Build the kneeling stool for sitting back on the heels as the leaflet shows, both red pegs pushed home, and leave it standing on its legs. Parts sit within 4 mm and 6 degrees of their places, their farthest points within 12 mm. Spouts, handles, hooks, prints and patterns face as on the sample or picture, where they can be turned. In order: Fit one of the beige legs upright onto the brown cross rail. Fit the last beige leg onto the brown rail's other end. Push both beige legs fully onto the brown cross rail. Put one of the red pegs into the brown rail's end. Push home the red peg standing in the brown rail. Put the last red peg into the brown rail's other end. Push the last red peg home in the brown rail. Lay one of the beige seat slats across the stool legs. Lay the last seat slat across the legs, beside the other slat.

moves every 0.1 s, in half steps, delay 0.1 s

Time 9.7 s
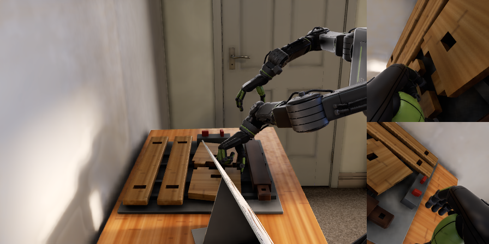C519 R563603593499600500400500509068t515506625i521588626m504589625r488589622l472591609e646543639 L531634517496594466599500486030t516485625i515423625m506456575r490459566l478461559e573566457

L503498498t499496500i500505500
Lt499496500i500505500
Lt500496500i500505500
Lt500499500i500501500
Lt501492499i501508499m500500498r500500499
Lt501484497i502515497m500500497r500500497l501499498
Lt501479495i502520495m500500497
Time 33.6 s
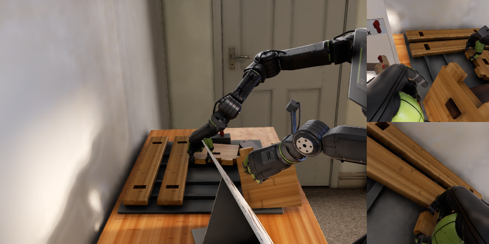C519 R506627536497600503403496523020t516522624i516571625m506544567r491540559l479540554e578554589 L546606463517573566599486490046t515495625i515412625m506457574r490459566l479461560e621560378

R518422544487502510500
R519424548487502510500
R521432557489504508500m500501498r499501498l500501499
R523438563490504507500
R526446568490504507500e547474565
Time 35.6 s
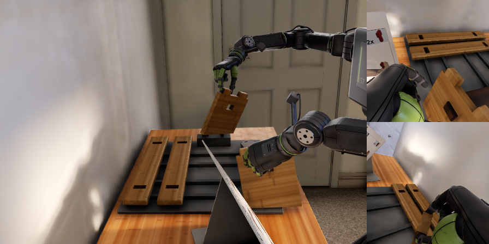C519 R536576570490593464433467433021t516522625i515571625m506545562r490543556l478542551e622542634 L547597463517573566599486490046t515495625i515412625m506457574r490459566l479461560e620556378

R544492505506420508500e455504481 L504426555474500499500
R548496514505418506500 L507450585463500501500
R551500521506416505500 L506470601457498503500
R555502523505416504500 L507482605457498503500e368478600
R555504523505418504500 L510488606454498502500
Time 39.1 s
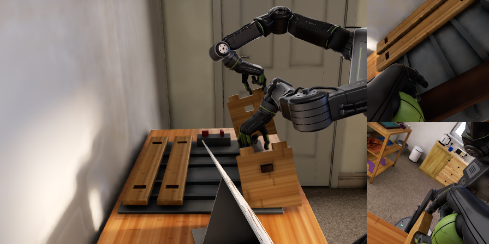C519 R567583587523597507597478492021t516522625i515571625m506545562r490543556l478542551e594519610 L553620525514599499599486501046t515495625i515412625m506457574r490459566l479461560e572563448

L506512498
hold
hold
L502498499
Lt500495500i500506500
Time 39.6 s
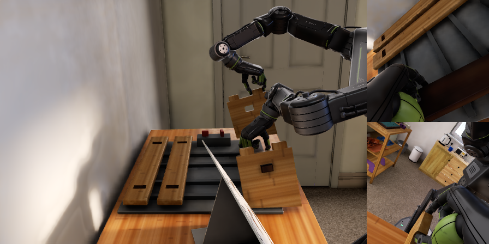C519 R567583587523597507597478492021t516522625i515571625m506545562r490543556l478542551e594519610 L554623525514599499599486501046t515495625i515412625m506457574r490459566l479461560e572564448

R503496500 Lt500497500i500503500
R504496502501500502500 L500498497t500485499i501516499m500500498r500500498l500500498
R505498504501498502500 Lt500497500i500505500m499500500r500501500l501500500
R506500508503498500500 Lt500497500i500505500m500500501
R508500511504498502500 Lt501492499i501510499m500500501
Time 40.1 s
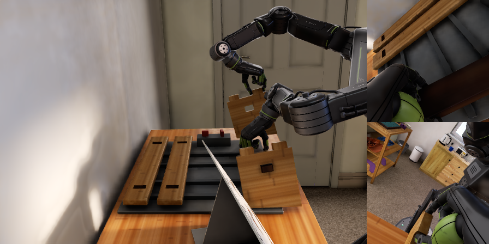C519 R567583588522597508597478493021t516522625i515571625m506545562r490543556l478542551e595519611 L553623525514599499599486501034t515487624i515420625m506457574r490460565l479461559e572564448

R508500511506496501500 Lt502475496i503525495m500500497r500500497l500500498
R508500514504496499500 Lt503462489i505537488
R508502514504496499500 Lt503464490i504536489m500500497l501500497
R508502514504496502500 Lt502467491i503533490m500500497r500500497l501499497
R508502514504498502500 L502494499t500472494i500529493m500500497
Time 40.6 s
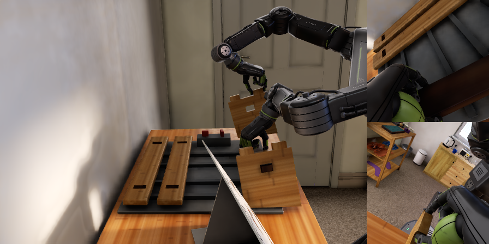C519 R569585592523597513597478495021t516522625i515571625m506545562r490543556l478542551e596519612 L553623525514599499599486501030t516485624i517422625m506457571r490460563l479461557e572564448

R508500511504498502500 L504480489508502501500t501479496i501523495m500500497r500500497l500500498
R506498508503498500500 L507464480517504500500t500485498i500517497m500500497r500500497l500500498
R505498504503498500500 L508456471522504499500t501489499i501513498m500500497l500500498
R503498498503498500500 L508454471523504500500t500492499i500510499m500500497r500499497l500499498
R495504484e484498482 L508458471520504500500t500494499i500507499
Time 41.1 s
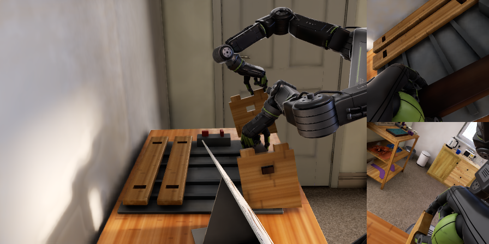C519 R570586595522596516598478496021t516522625i515571625m506545562r490543556l478542551e597520613 L554617521515598511599485497032t515486625i515422625m506456566r490460559l479460553e573562435

R485510471 L508462474519504498500m500499499r500498499l500499499
R482514463 L505476484512502499500t501490499i501511499
R481516462 L502492493t502485498i502515498m500499499
R483516465t500525493 Lt502480497i502519496r499499499l500499499
R491516472 Lt502481497
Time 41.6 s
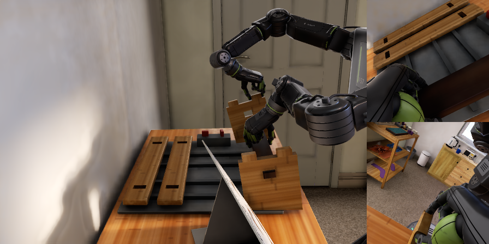C519 R565590588522596517598478496021t516522625i515571625m506545562r490543556l478542551e589522606 L555611517516596522599485493033t515486624i515422626m506455564r490458557l478459552e575561428

R507516482499500506500 Lt502483498i502517497m500500499
R520514490500502510500e510492510 Lt502484498i502516498r500499499
R528512494500502513500 Lt501484498i501515498
R526510495500502513500 Lt501485498i501515498
R518506497 Lt501486499i501514498
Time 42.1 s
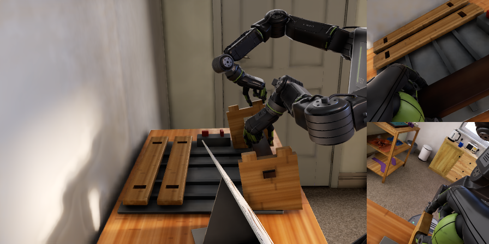C519 R568596584514598517599487495021t515522624i515571625m506545562r490543556l478542551e592521609 L555611517516596521599485493032t515486624i515422626m506455563r490457556l478458551e575561428

Lt501487499i501513498
R503500498500500500500 Lt502488499i501512498
Lt501489499
Li501511499
hold
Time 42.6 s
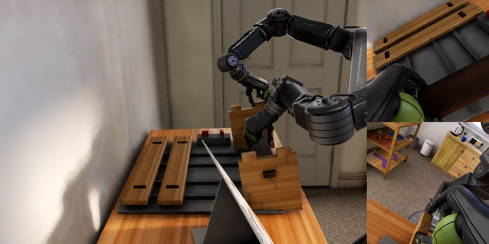C519 R569596584513598517599488495021t515522624i515571625m506545562r490543556l478542551e593521610 L555611518516596521599485493033t515486625i515422626m506455563r490457556l478458551e575561428

R502500499 Lt501488498i501512498
R502500496
R502500489504500499500t502525493 L500494497t501489499i501512498
R501500479512500499500
R501502474514500499500 Lt502487498i502513498
R501502474514500499500 Lt502486498i502514498
R502502476513500500500 L500496500
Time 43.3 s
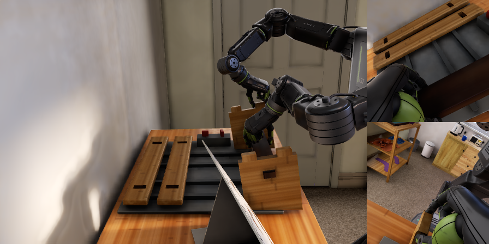C519 R568595580513596526599488493021t515522624i516571625m506545562r490543556l478542551e589520604 L555611517516596521599485493033t514486624i515422625m506455563r490457556l478458551e575561428

R502504476512500499500
R501504474513500498500e478498461
R501504474513500500500
hold
R501502492 Lt504487499i502513498
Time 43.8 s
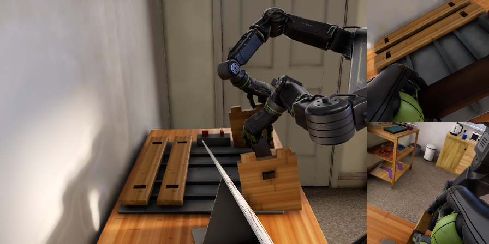C519 R568596575514592536599488491021t520521625i515570625m506545562r490543556l478542551e585520597 L555611517516596521599485494032t513486624i514422625m506455563r490457556l478458551e575561428

Rt495526493i503476493
Lt505488499
R502502499
R501500504497494500500t494526492 Lt505487499
R503500510496490501500 L504496505
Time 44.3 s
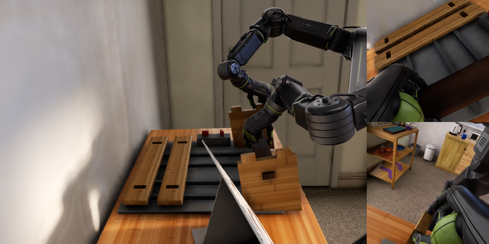C519 R568595575515592535599487493021t519522625i514570625m506545562r490543556l478542551e585520598 L555611517516596521599485494032t513486624i514422625m506455563r490457556l478458551e575561428

R504498515494490502500 L502496506
R504496515491490502500 L501496504
Lt504486498i501514498
Lt504485498
L502496499i501515498
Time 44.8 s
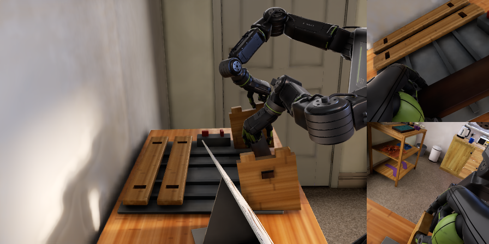C519 R568595578512594532599488499021t515522624i514571625m506545562r490543556l478542551e587519601 L554611518516596521599485493032t514486624i514422625m506455563r490457556l478458551e575561428

hold
Lt504487498i502513498
L501496502t503488499
R503498498500502500500 L502496506t503489499i501512498
L503496508
R502498496500502500500 L503494510t503486498i501513498
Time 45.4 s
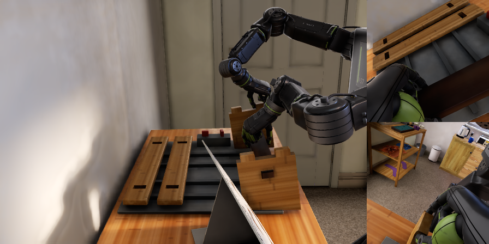C519 R568595578512594532599488498021t515522624i514571625m506545562r490543556l478542551e587519601 L554611518516596521599485493033t514486624i514422625m506455563r490457556l478458551e575561429

R502500496500502500500 L503494510
R502500496 L503496510
Lt504487499
R502500496498500501500t497524493i505474492
hold
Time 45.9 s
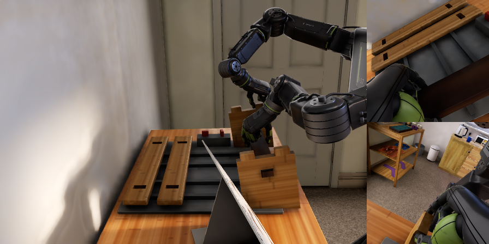C519 R568595578512594532599488496021t517522625i516571625m506545562r490543556l478542551e587520601 L554611520516596521599485493033t514486624i514422625m506455563r490457556l478458551e574561431

Lt504488499i502512499
R503500498t497519495i502480495
R503498498500500500500t499506499i500493499
R502496499t500499500i499501500
Rt500497500i499503500 Lt503489499i502512498
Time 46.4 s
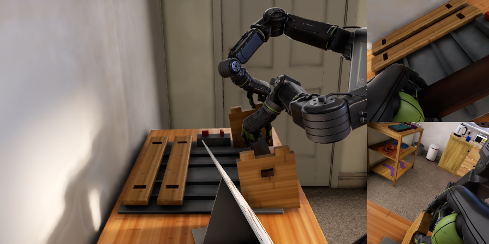C519 R568595578513594532599488496023t516520625i517572626m506545562r490543556l478542551e587520601 L554611520516596521599485493033t515486625i514422626m506455563r490457556l478458551e574561431

R503496500t500496500i499505500
R504488505t499490500i499511500m500499505r500498504l501498503 Lt502490499i501511498
R502480513t499493500i499508500m500498507r500499504l501497504 Lt501488498i501512498
R503474533500508503500i499504500m500499508r500498507l500499504e520486523 Lt501486498i501515498
R503470550498520504500t499500500m500500506l500499502e532488539 Lt502484498i502516498
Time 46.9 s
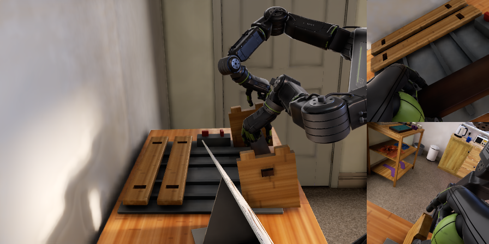C519 R568592581512594531599489494036t516512625i515582626m506543569r490541560l479540554e589518604 L554611520516596522599485493032t515486624i515422625m506455563r490457556l478458551e574561431

R501478547492554506500m500500505r500500504l500500502e542514561
R498488537486588511500r500500502e553546583 Lt502485498
R495492534484602512500r500500502l500500502e566554588 Lt501487498i501515497
R495494534484604509500e579552581 Lt501488499i501514498
R493496528488606507500r500500502l500500502e584552572 Lt501489499i501513498
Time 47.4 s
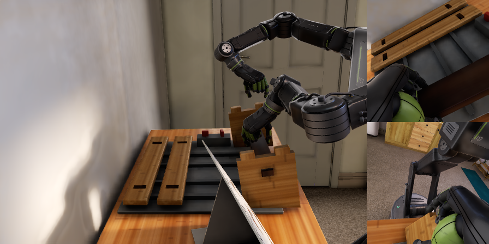C519 R567589592519598506568491427035t515512625i515581626m506543574r490541565l478540557e607527624 L554611521516596521599485493032t515486624i515422625m506455563r490457556l478458551e574561431

R493500523491606504500
R492510519496604498500 Lt501488498
R489518516502604489500l501500501 Lt501487498
R485524514504604479500
R483532510505604474500
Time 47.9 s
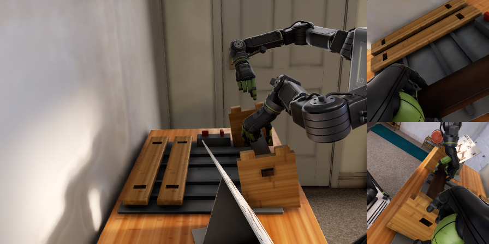C519 R564593597520597484474490404035t515512625i515581626m506543574r490541566l479540559e630537636 L554611521516596521599485493032t515486624i515422625m506455563r490457556l478458551e574561431

R482536509506602468500l500499501
R482538506505600466500
R486538501499598468500
R490536493490594470500
R496534478475586477500
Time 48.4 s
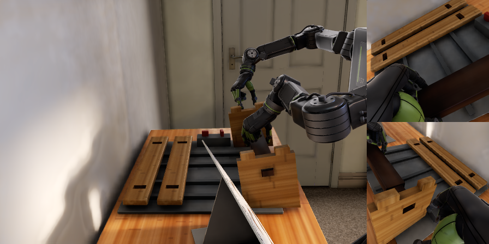C519 R559603598524588459407509465035t515512625i515581626m506543574r490541566l479539560e642542639 L554611521516596521599485493032t515486624i515422625m506455563r490457556l478458551e574561431

R503532465465576487500
R508530461467558493500
R508524464478538497500
R505514476489518498500
hold
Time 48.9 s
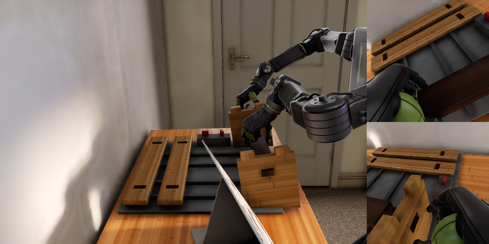C519 R559611589504574432401513509035t515512625i515581626m506543574r490541566l479539560e649545639 L554611520516596521599485493032t515486624i515422625m506455563r490457556l478458551e574561431

hold
hold
R502498493
R503500488
R504500485 L501494502
R503500488 L502494506
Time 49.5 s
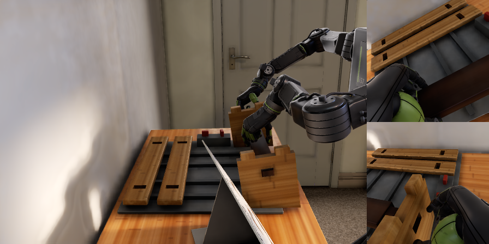C519 R559611587504573432401513509035t515512625i515581626m506543574r490541566l479539560e648545639 L554611521516596521599485493032t515486624i515422625m506455563r490457556l478458551e574561431

R502500493 L502494509
L503494510
L503494510
Rt502500500 L504494509503500500500t503488499
Ri501500499 L505494506
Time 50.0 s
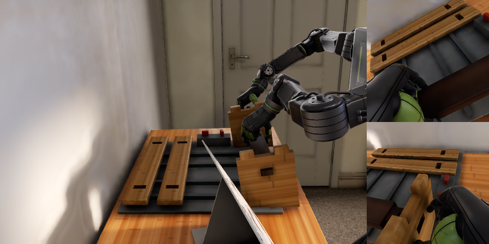C519 R559611587504574432401513509035t513512625i514581626m506543574r490541566l479539560e648544639 L554611522516596521599485494032t513486624i514422625m506455563r490457556l478458551e574561433

Rt503500499
hold
Ri502500500
Rt504501500 L504498502t503491499i502510499
R504496495 L503498500t501497500i501503500
R503496498t504501501i501499501 L502496499t500501500i500499500
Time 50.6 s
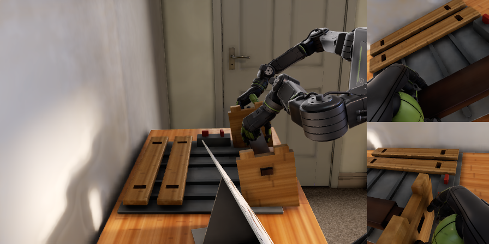C519 R559611587504574433401513509036t514512624i515582625m506543574r490541566l479539560e648545639 L554611523516596522599486494033t513486624i514422625m506455563r490457556l478458551e574561433

R502496499t504501501 Lt500503500i500497500
R502496499 L502494496500498500500t500505500i500495500e501506502
L503474490t501506500i500493500m500501505r500502504l501502502
Ri499500500 L501450482t502503500i501495500m500502507r500501503l500501503
Rt499500500 L499428463506500501500i501498500m500502508r500502507l501502506
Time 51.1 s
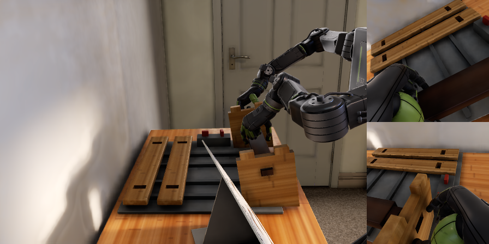C519 R559611587504573432401513508034t517513625i516581626m506543574r490541566l479539560e648544639 L554607522515596522599486494042t513492624i514415625m506456565r490458558l478459552e574559431

Rt498499500 L501422442510500500500m500500506
L499434413519498498500t501499500m500499504r500500504l500500502
Rt498499500 L498452391526498498500r500500502l500500502
L498464381530498497500r500500502
L498468381532498499500m500500501l501501503
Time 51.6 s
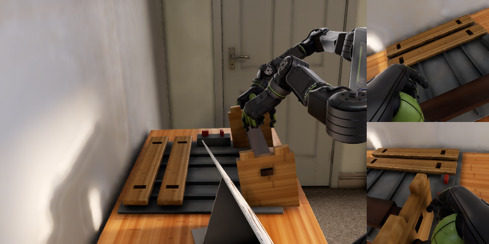C519 R559611587504573432401513508035t515512625i515581626m506543574r490541566l479539560e648544639 L553590501516591538599486493042t515492624i515414625m506456573r490459564l478460558e587555402

L498478381529496498500r500500502l500500501
L498488378527496499500l500500501
L498504378526498498500
L496520385523498497500
L496544422516498501500
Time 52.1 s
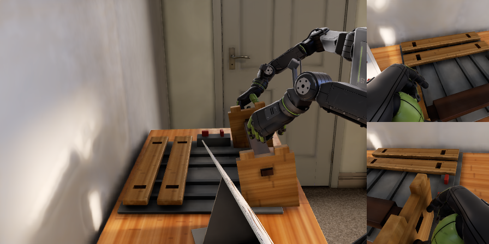C519 R559611587504574432401513508035t515512625i515581626m506543574r490541566l479539560e648544639 L551587470516577561599485492041t515492624i515414625m506457574r490459566l478461560e619553378

L499568463508500501500
L502580496504500499500
L502580513
L505570519
L504554515
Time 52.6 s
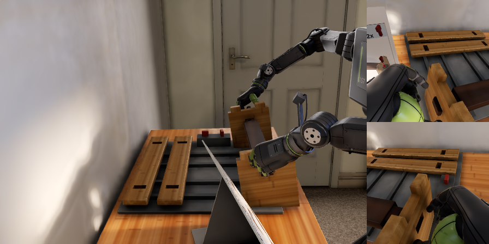C519 R559611587504574432401513508035t515512625i515581626m506543574r490541566l479539560e648544639 L550606464516573567599486492041t515492624i515414625m506456574r490459566l478461560e621558378

L505528506
L503508500
hold
hold
hold
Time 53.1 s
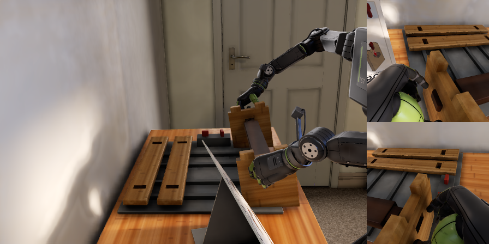C519 R559611587504574432401513508035t515512625i515581626m506543574r490541566l479539560e648544639 L550611466516573566599486492041t515492624i515414625m506456574r490459566l478461560e621560378

hold
hold
R500498500
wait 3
R502496493500506500500 L504496505500498500500
R501496484500508500500 L502494509500496500500
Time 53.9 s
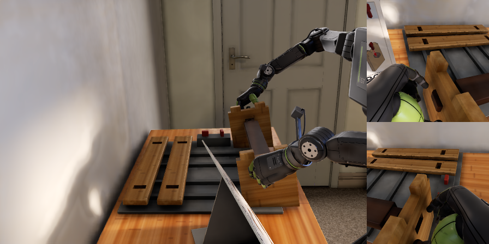C519 R558611587503574432401513510035t515512625i515581626m506543574r490541566l479539560e648544639 L550611466515573566599486493041t515492624i515414625m506456574r490459566l478461560e621560378

R500496480500506500500 L502494509500496500500
R500496480 L502496509500496500500
R500498477t503501500 L500496513
R500498477i501500500 L500498513
R502498476498500501500 L498498514503500500500t504499501
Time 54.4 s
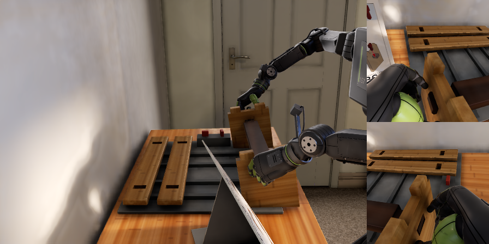C519 R558611583501574433402513513035t512512624i514582625m506543574r490541566l479539560e646544639 L550611467514574566599486496042t512492624i514415625m506456574r490459566l478461560e620561379

R501498474498502501500t505500500i502500500 L499498516503498500500i502500500
R499500473i502499500 L500498517t505499501
R498500474t507500501 L499498516t506498500
R501498474i502499500 L499498516t506498500i503499500
R501498474t507501501 L498498514501498502500t504498500i502504500r500500499
